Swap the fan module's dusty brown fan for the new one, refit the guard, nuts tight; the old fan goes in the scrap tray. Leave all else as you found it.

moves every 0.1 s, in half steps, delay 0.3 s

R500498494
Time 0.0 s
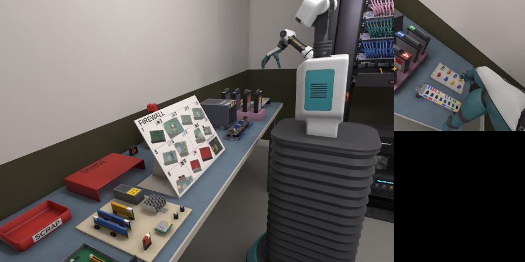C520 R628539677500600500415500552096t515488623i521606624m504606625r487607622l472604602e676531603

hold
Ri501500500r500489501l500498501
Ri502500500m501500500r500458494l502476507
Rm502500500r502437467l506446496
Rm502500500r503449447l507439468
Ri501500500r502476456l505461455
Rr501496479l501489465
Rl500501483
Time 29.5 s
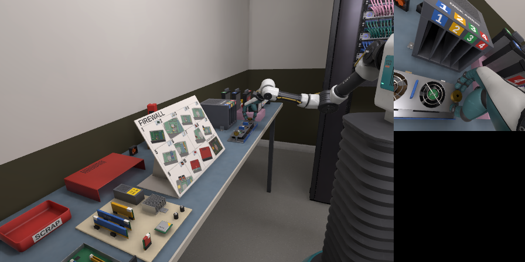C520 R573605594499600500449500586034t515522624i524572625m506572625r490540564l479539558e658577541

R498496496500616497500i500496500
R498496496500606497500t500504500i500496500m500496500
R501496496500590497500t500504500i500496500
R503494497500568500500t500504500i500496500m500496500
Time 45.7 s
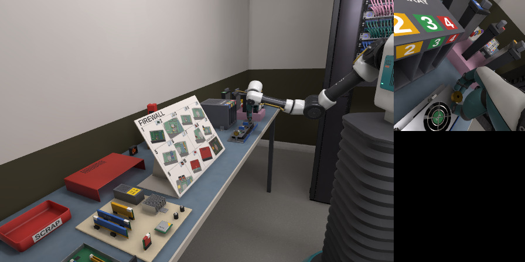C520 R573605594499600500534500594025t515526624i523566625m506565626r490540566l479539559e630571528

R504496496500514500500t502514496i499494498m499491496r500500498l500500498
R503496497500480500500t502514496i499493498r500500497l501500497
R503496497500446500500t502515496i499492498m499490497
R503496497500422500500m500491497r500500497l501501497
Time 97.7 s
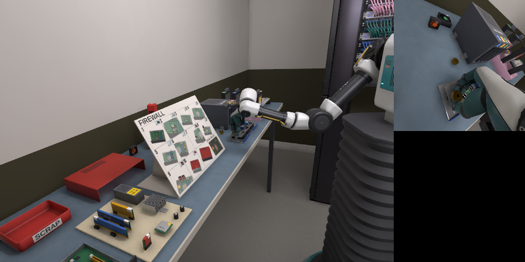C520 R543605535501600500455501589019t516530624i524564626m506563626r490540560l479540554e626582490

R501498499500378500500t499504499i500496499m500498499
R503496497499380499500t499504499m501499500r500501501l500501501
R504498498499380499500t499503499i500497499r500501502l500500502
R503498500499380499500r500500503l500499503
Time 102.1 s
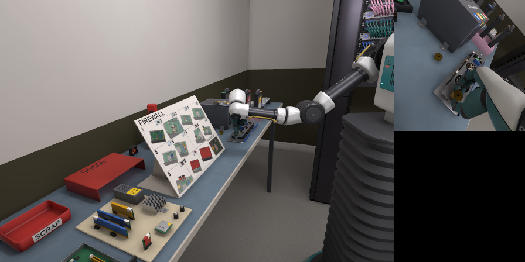C520 R543605535500600499505501600019t516530624i523565625m506564625r490540561l479540555e617574488

R501496499500376500500t501521493i499490497m499490496l500501498
R501496499500378500500r500501498
R501496499500380500500r500501498
R500496497500382500500l500501499
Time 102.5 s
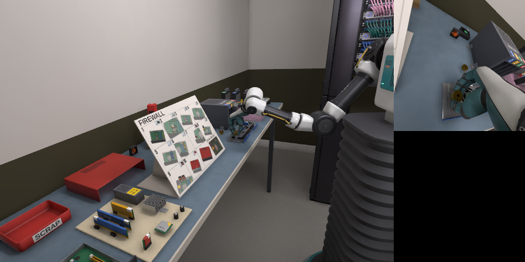C520 R543605535500600500428500569018t515530624i524564625m506563625r490541558l479540552e631585494

R500496497500382500500
R501496499500380500500r499502499
R501496499497378500500
R500496497497382500500
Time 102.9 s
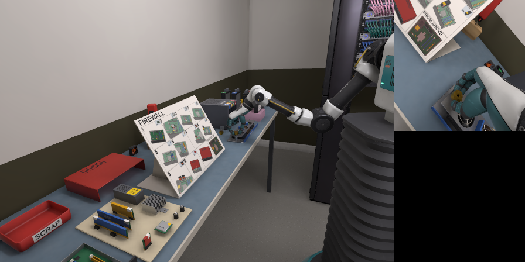C520 R543605535500600501400500493018t515530624i524564625m505563625r490542556l478541551e636584512

R501494499499390499500
R500494497500400500500
R501494496500420500500
R503494497500444500500
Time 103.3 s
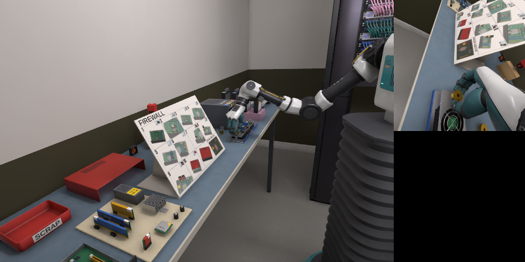C520 R543605535500600501438500422018t515531624i524564625m506563625r490543556l478542551e626571523

R503490497499468499500
R503482497
R504482496501496499500t499514496i499494498m501495498
hold
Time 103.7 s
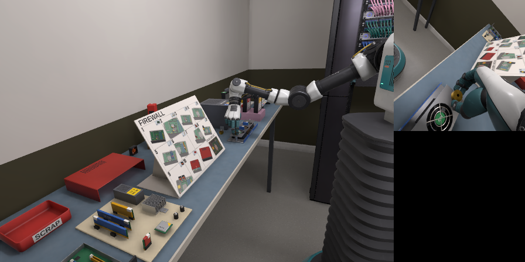C520 R543604535500600500476500403018t515531624i524564625m506563625r490543556l478542551e615559522

R503494497
hold
hold
hold
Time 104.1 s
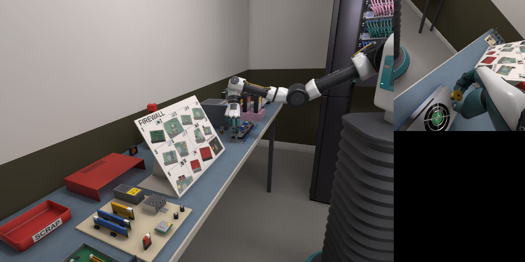C520 R543602535500600500478500403019t514530624i524564625m507564625r490543556l478542551e614558522

hold
R504496498
hold
hold
Rt502514496i498493498
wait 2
R497486500499508501500
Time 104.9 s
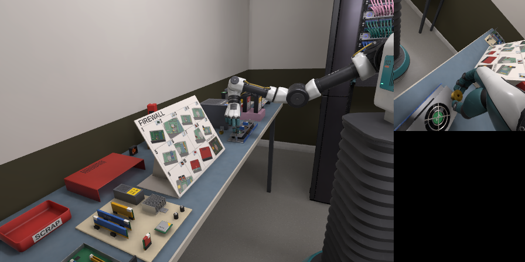C520 R543602535500600500478500403019t514530624i524564625m507564625r490543556l478542551e614558522

R489476506499520501500
R474482517500544500500
R460496523500566500500
R451510531500582500500t502515495m499493498
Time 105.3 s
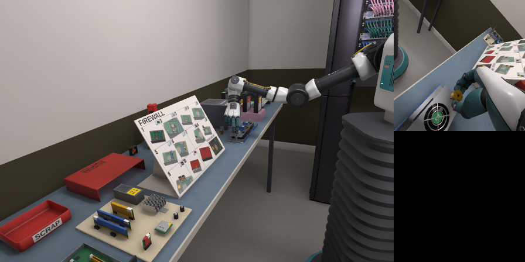C520 R542600536500600500471500404019t514530624i523564625m507564625r490543556l478542551e614558523

R445518534501590501500t502517494i499491497m499492497
R445526534501590501500t502520493i499490497m499491497
R448534528501582501500t502520493i499489497m500490496
R460538523501564501500
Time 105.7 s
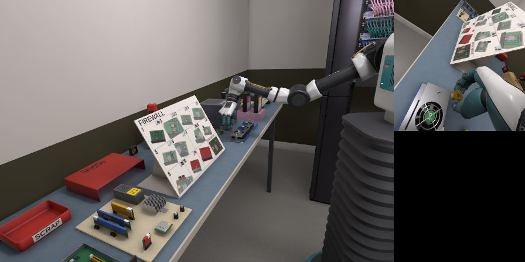C520 R532602543501600500427500432018t515531624i523565625m506564625r490543556l478542551e617561523

R474536514501544501500
R486530506501524501500
R496524502501510501500t501515495i499492497m500493497
R501514499t500505498i499497499m500498499
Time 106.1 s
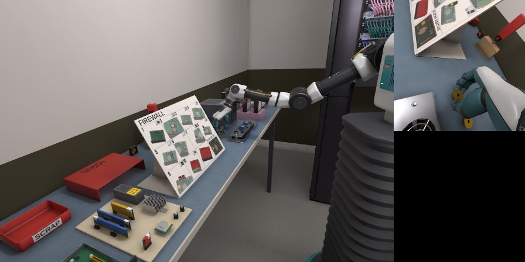C520 R524610548500600499404500471018t515531624i524564625m506564625r490543556l478542551e616563519

R503508497t500499500i500501500m500501500
R501502496t500497500i500503500m500503500
Rt500496500i500505500m500505500
Rt500493500i500508500m500508500r500498504l500499504
